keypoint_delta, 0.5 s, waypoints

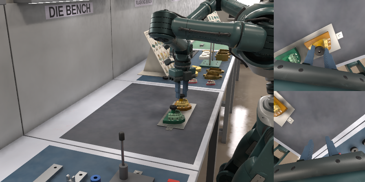R 211 379 1390, 0 100 0, -62 0 79, 36. L 189 430 1187, 0 100 1, 87 0 49, 26. Base. Camera 1355, 0 33 95, 100 1 0

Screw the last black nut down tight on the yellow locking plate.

R500501500 L501501500494501470502500530 B500500500
